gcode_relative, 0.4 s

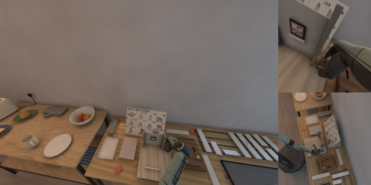R 364 -487 70, 12 15 -98, 79 -61 1, 31, tips 19 22 148, 19 91 150, 8 53 82, -13 51 73. Base. Head -30 33. Camera 107 -44 957, 73 -41 -55, -50 -87 0

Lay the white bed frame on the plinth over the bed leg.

G91 G1 X0.0 Y-0.1 Z8.8 A0.0 B0.0 C0.0 S31.0
M100 (middle) -0.2 -0.8 6.9
M100 (ring) 0.1 -2.5 5.7
